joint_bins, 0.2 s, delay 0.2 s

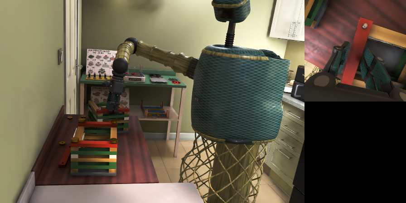R joints 108 58 71 129 88 75 69, 609 -197 153, 17 7 -98, 3 -100 -6, 39. Torso joints 674. Base. Camera 990 1165 626, -40 -87 -29, -92 39 9

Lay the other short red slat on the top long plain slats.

130 123 134 121 137 131 116 88 128 128 128 128
